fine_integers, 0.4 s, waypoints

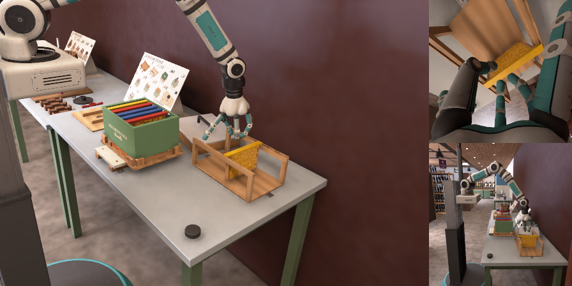R 635 -253 178, 12 -5 -99, -3 -100 5, 30, tips 0 -23 147, 112 -36 130, 14 18 147, -13 19 146, -113 -37 129. Base. Camera -189 -1037 718, 60 65 -46, 75 -65 6
63508,-25297,17763,30854,-346,1802,2966,0,-2267,14699,11165,-3606,13037,1376,1837,14682,-1335,1857,14644,-11264,-3653,12894,0,0,0

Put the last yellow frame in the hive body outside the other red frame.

65155,-29030,15619,31400,-26,88,3072,0,-2263,14702,11319,-3625,12938,1258,1691,14680,-1346,1863,14641,-11221,-3646,12948,26,69,-7
